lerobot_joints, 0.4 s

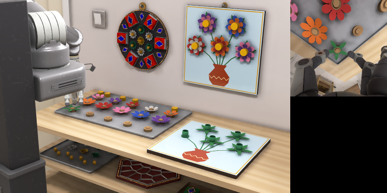R joints -80 75 -52 89 51 65 114, 472 414 872, -2 -3 -100, -61 -79 4, 57, tips 0 -42 176, 30 124 157, 0 39 178, -30 124 157. Torso joints 903. Base. Camera -680 -1134 1527, 69 65 -32, 69 -72 1
{"j1.pos": -80.4, "j2.pos": 74.6, "j3.pos": -52.4, "j4.pos": 89.4, "j5.pos": 50.7, "j6.pos": 65.2, "j7.pos": 114.0, "grip.pos": 38, "thumb_x.pos": 0.0, "thumb_y.pos": -41.6, "thumb_z.pos": 176.0, "index_x.pos": 30.3, "index_y.pos": 124.0, "index_z.pos": 157.2, "middle_x.pos": 0.0, "middle_y.pos": 39.1, "middle_z.pos": 178.1, "ring_x.pos": -30.3, "ring_y.pos": 124.5, "ring_z.pos": 157.0, "t1.pos": 903.3, "forward.pos": 0.0, "left.pos": 0.0, "turn_left.pos": 0.0}

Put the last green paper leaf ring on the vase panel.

{"j1.pos": -80.5, "j2.pos": 76.5, "j3.pos": -52.2, "j4.pos": 88.3, "j5.pos": 52.7, "j6.pos": 64.7, "j7.pos": 117.9, "grip.pos": 37, "thumb_x.pos": 0.0, "thumb_y.pos": -41.2, "thumb_z.pos": 176.0, "index_x.pos": 30.3, "index_y.pos": 123.6, "index_z.pos": 157.8, "middle_x.pos": 0.0, "middle_y.pos": 39.6, "middle_z.pos": 178.3, "ring_x.pos": -30.3, "ring_y.pos": 124.7, "ring_z.pos": 156.8, "t1.pos": 903.3, "forward.pos": 0.0, "left.pos": 0.0, "turn_left.pos": 0.0}
